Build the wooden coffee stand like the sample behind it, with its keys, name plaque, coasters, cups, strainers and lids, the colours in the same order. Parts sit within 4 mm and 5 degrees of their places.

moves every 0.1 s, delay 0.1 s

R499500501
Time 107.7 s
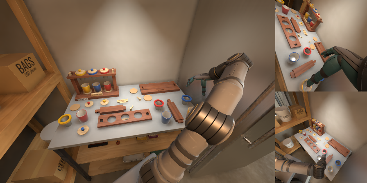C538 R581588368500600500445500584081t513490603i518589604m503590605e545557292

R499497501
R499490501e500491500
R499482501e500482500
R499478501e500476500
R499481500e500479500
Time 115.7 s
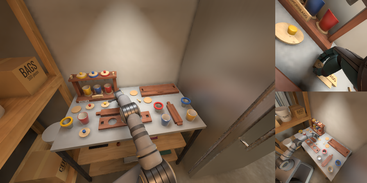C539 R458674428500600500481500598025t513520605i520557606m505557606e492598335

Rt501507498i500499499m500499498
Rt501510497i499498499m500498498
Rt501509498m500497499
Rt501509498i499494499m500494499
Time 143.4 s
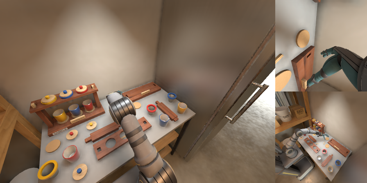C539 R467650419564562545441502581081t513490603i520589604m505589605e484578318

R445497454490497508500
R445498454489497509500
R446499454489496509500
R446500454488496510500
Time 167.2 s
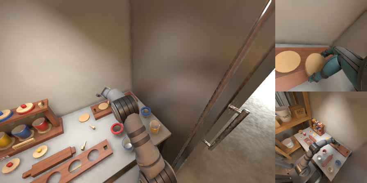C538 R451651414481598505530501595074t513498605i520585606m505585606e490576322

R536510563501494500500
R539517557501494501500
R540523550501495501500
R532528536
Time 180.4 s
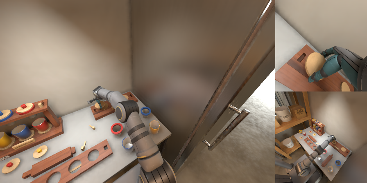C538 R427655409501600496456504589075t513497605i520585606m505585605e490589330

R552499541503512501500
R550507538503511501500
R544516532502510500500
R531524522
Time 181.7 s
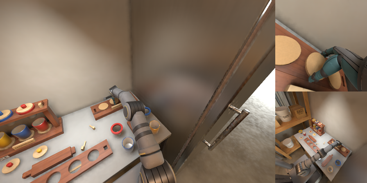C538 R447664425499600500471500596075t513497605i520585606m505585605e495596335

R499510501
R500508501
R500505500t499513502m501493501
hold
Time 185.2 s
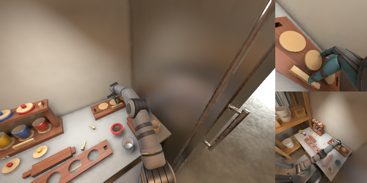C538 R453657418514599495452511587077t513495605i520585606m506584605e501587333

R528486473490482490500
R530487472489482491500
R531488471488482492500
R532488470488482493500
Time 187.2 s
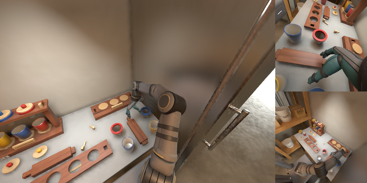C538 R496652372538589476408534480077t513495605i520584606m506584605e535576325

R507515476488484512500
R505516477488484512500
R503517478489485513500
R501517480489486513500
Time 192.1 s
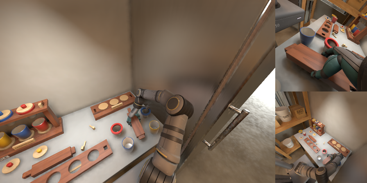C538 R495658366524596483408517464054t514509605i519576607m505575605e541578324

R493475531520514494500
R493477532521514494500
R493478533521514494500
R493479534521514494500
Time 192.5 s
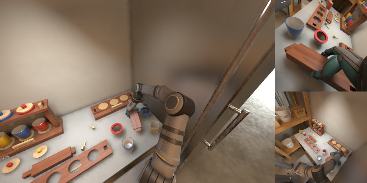C538 R493650377530595501406530484054t513509604i519576607m505575605e537570319

R493481534521514494500
R493482535521514494500
R492483536521514495500
R493483537521514495500t500533492i500487500
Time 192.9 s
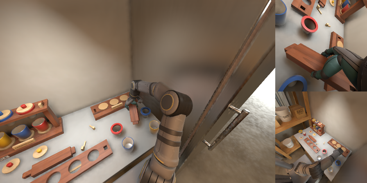C538 R491644389538591517408538507054t513509604i519576607m505575605e531566316

R493484538520514495500
R492484540520514495500
R492484542521514495500
R492485543521515496500
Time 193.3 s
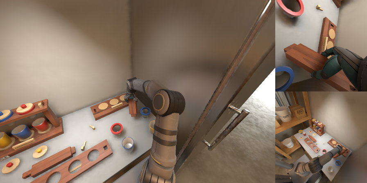C538 R489639402547583530413539530054t513509604i519576607m505575605e523564317

R492486545521514496500
R491486546521514497500
R491487548522514497500
R490488549522514497500e469517516
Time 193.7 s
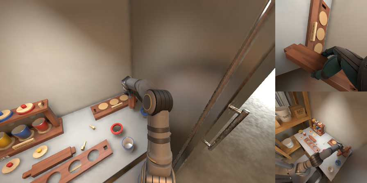C538 R487635417556573539421533552054t513509604i520576607m505575605e514567320

R490490550522513497500e468523518
R490492550523513497500e467528519
R491495548523513497500e464533519
R491499546523513496500
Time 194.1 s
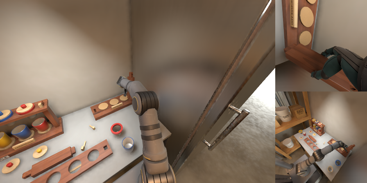C538 R485632434565561546431520570054t513509604i520575607m505575605e504575326

R491505541522513496500
R491512535521512495500
R493518524517510496500
R495520514513508497500
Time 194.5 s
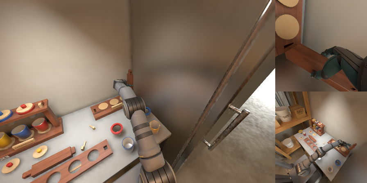C538 R483634446574547549443506582054t513509604i520575607m505575605e493590332

R498516506508505498500
hold
hold
hold
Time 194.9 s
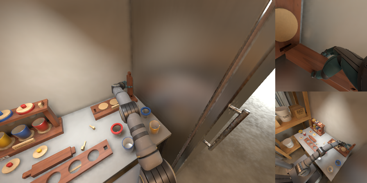C539 R481639445576542549445501584054t513509604i520575607m505575605e490597331

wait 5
R501499499
hold
hold
R501499500
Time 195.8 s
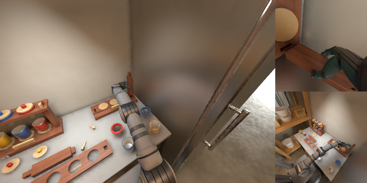C539 R481639445576542549445501584054t513509604i520575607m505575605e490596331

hold
hold
R505500501499500503500
R509500502499500507500
R512500503498500510500
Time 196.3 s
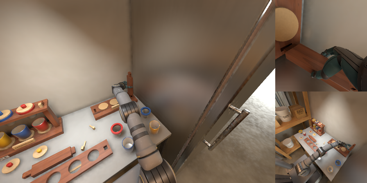C539 R482640446575544549445500584054t513509604i520575607m505575605e491596331

R514500503498501512500
R513501503497501512500
R514500503497501511500
R509499502498500508500
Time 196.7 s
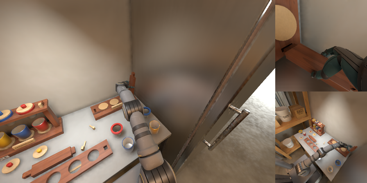C538 R487640449570555546447495585054t513509604i520575607m505575605e495593334

hold
hold
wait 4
R501500500
R501503499
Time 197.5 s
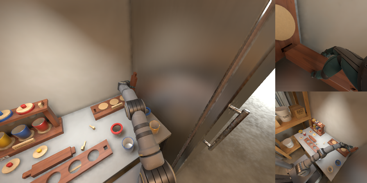C538 R488640449567558546448494585054t513509604i520575607m505575605e497592334

R502504499501499501500
R503503498
R503501498501500499500
R501502498501500497500
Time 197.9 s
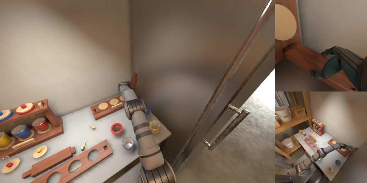C539 R488642447566558547446493584054t513509604i520575607m505575605e496592332

R498502499t502533492
R498502499500500498500
hold
hold
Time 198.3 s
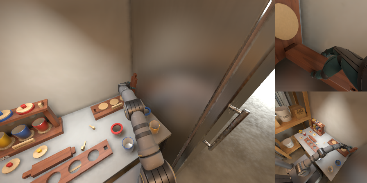C539 R487643446568556547446494584054t514509605i520575607m505575605e495592332

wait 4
R499499500500500498500
R496499499501500495500
R494500499501500493500
R492501499501500492500
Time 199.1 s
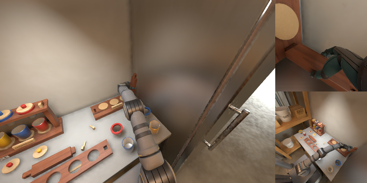C538 R488642448570554547447496585054t514509605i520575607m505575605e494593334

R492501499501500492500
R492500499501500492500
R493501498501500492500
R493501498501500493500t500534491m500478495
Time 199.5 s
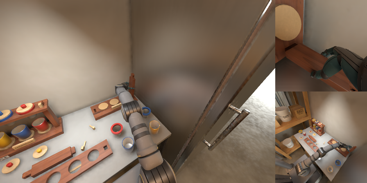C539 R484643446574547548446500584054t514509605i520575607m505575605e492597332

R494503498501500495500
R495504499501500496500
R498506500
R498507500
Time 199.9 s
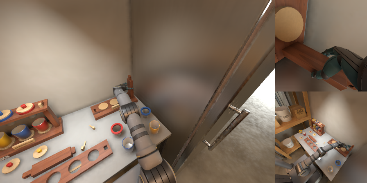C538 R484643448577542548447502585054t512509604i520576607m506575605e490598334

R499508500500500499500
R498507500500500499500
R499506500
hold
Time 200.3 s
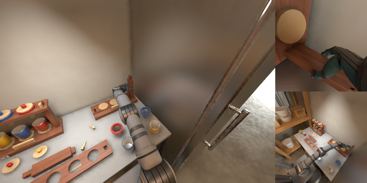C538 R483645448578541548447502585054t512509604i520576607m506575605e490600334

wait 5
Rt502521497i499492500m499487498
Rt500504500i500499500m500498500
Rt500499500i500501500m500501500
Rt500499500i500502500m500501500
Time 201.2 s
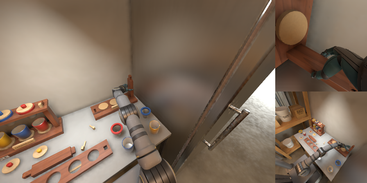C538 R483646448578541548447503585056t512507605i519576606m506576605e489601334

Rt500499500i500502501m500502500
Rt500498500i500502501m500502500
Rt500492499i500507499m500507500
Rt501487499i500508498m500509500
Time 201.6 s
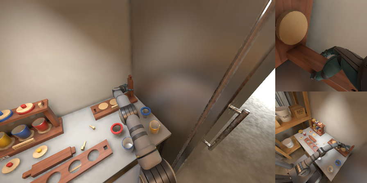C538 R483646448578541548447502585062t512505604i520580607m506578605e489601334

Rt501490500i500508497m499506500
Rm499501500
R498498498t500499500
R491494494t500501500
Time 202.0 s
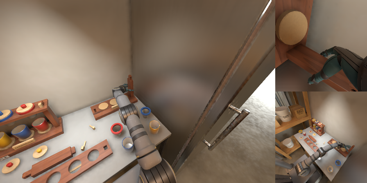C538 R483646448578541548447503585079t513494604i520586605m505585605e489600334

R484490489
R477487485i500502499
R472485480i501500500
R464485472i501499500
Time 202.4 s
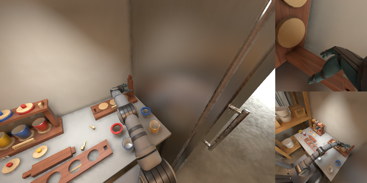C538 R478643444578541548447502585077t513495604i519585606m505584605e487597332

R458487463i501501499
R454491454e482475477
R453496448e482477476
R453500445
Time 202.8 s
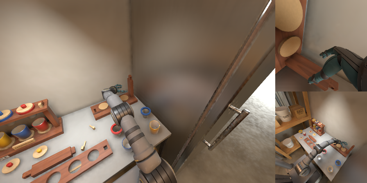C538 R464640433578541548447502585075t513495604i520582606m505584605e481589325

R454504443
R456506443
R458508442499500501500
R459509442498500503500
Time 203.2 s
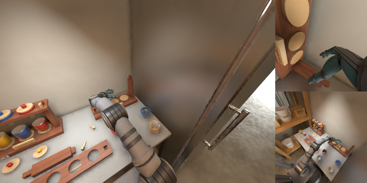C538 R449641414578541548446502584076t513495604i520582606m505584605e475584316

R459511442496501505500
R460512442495501506500
R460513442495501507500
R461513442495501507500
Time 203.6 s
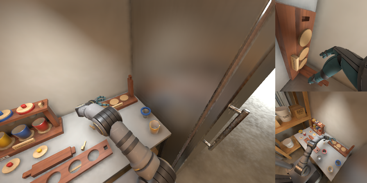C538 R436644396576546546447503585076t513495604i520582606m505584605e470583310

R461513442494501508500
R461513441493501508500
R462513441493501508500e488506486
R462513441493502508500e488508487
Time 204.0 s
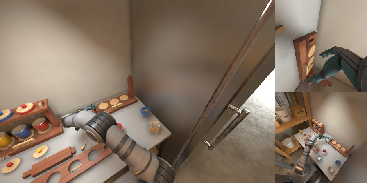C538 R422649376572556542447503585076t513495604i520582606m505584605e466583304

R463513442493502509500
R462511442493501509500
R463511441493500510500
R463510441493500511500
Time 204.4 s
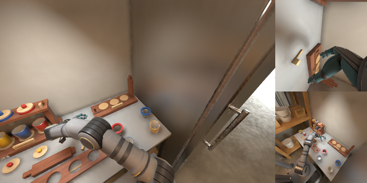C538 R410654357566565537448505585076t513495604i520582606m505584605e462586299

R463510441493500512500
R463509441493500512500
R463508441493500513500
R463507441494500514500
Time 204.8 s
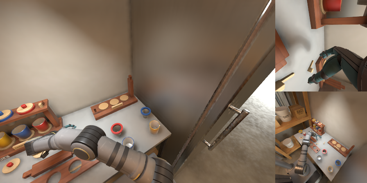C538 R397658338557576532447504585076t513495604i520582606m505584605e458590292

R463506441494500515500
R463504442493499515500
R466504446493499514500
R473506457494500511500
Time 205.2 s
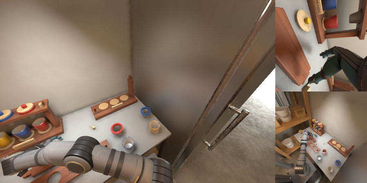C538 R384660318544586526447501585076t513495604i520582606m505584605e454595285

R482507471496500508500
R491506485
R496503494
hold
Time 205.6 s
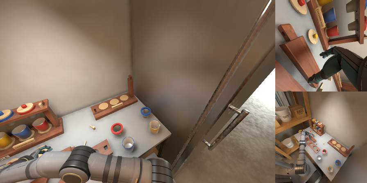C538 R377662309536590523447500585076t513495604i520582606m505584605e453599282

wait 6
R501499501
hold
R501499502
hold
hold
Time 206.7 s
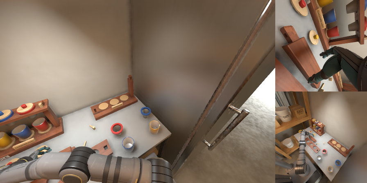C538 R377662309536591522446500584076t513495604i520582606m505584605e453599282

hold
R501506501
R501514501
R501519501
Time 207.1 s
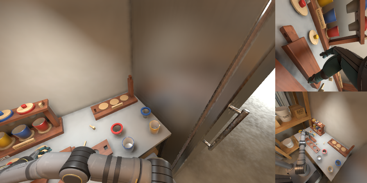C538 R377664309536591522447500584076t513495604i520582606m505584605e453600282

R501519502
R501517502
R502515502
R501512501
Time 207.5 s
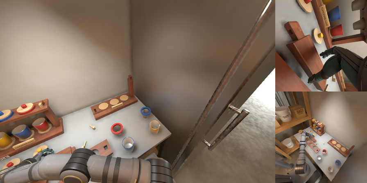C538 R377670309536591522447500585076t513495604i520582606m505584605e452603282

R501509501
R501506501
R501504501
hold
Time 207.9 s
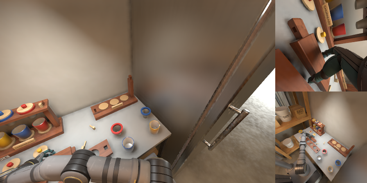C538 R377673309536591522446500584076t513495604i520582606m505584605e452605282

hold
hold
Rt500506500i500501499m500495500
Ri500501499
Rt500506500i500501499m500495500
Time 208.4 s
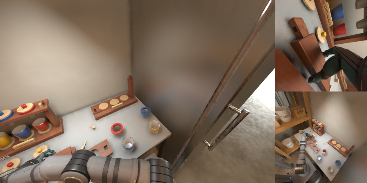C538 R377673309536591522446500584069t513499604i520581607m505580605e452605282

Rt500506500i500506498m500495500
Rt500506500i500507498m500495500
Rt500506500m500495500
Rt500501500m500495500
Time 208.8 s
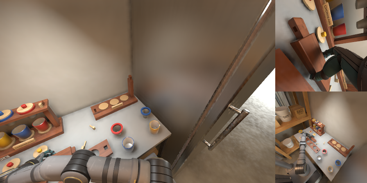C538 R377673309536591522447500584063t513504604i520584606m505575605e452605282

Rt500501500m501500500
Rt500514500i500496501m500494499
Rt501528496i499489502m500488498
Rt502537493i499484503m499483497
Rm499482497
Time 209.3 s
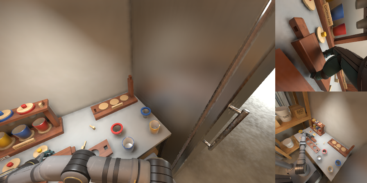C538 R377673309536591522446500584058t513507604i519581607m505574605e452605282

Rt503535492i500487501m499481496
Ri500489501
hold
hold
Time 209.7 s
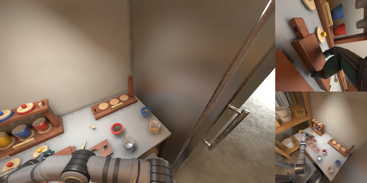C538 R377673309536591522447501584055t513508605i519577607m505575605e452605282

hold
R501489500
R502477500500500501500
R507463502499500502500e511465510
R515454503497500504500
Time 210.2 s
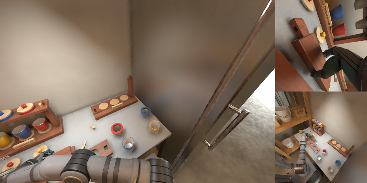C538 R378669309536591522446500584055t514508605i519577607m505575605e453600282

R524449504496500507500
R532447505495501509500
R539446507493501510500
R546446510492502511500t500534491i500492501m500480496
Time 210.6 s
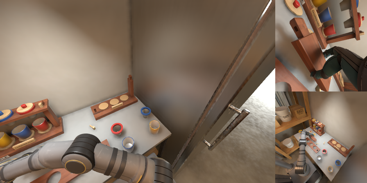C538 R385653310528594518447500585055t514508605i519577607m505575605e464578288

R550446513491502513500
R553446516491503514500
R553447520490503515500
R551448525488504516500
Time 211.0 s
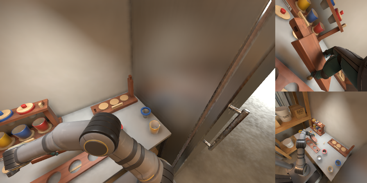C538 R400636314514599508448500586055t513509605i519578607m505575605e485558288

R548450532487504517500
R543453537486504518500
R535459541487503518500
R527466543487503518500
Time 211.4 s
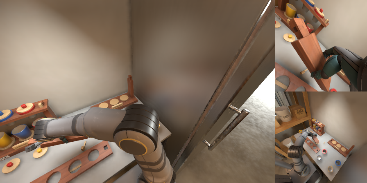C538 R414621323495600494452503587055t513509605i519577607m505575605e505551282

R519473545488502517500
R514478545489501517500
R509483545491500516500
R506487545491500516500
